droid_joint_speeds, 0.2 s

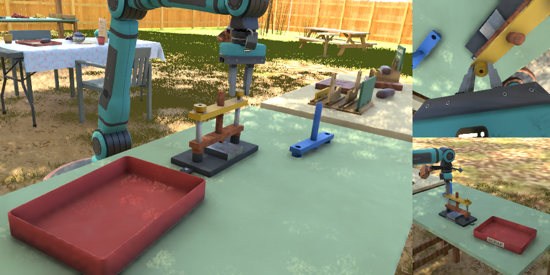R joints -2 10 83 0 87 -158, 757 31 164, 0 0 -100, -35 -94 0, 29. Base. Camera 1402 -653 372, -70 63 -35, 65 76 6

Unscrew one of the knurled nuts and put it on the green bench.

[-0.06, -0.02, -0.09, 0.00, 0.11, 0.47, 1.00, 0.000, 0.000, 0.00]
